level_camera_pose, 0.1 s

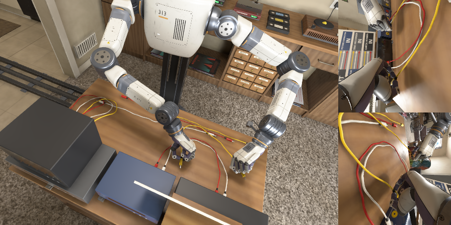R 126 734 315, -15 82 -55, 99 9 -14, 2, tips 17 35 106, 18 57 108, 6 45 62, -10 43 56, -22 42 51. L 368 724 271, 12 81 -57, 97 2 24, 1, tips 17 -34 106, 19 -57 108, 6 -45 63, -10 -43 56, -22 -42 51. Camera 1572, 8 79 61, 99 -10 0
R531684329485582445599509486002t500500500i500500500m500500500r500500500l500500500 L592681318512581443597502524001t500500500i500500500m500500500r500500500l500500500

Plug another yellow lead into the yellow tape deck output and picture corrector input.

R530683329478582447597513480000t500506497i501493496m500499500 L590681315500582443600505507000t501489494i502512493l501500501
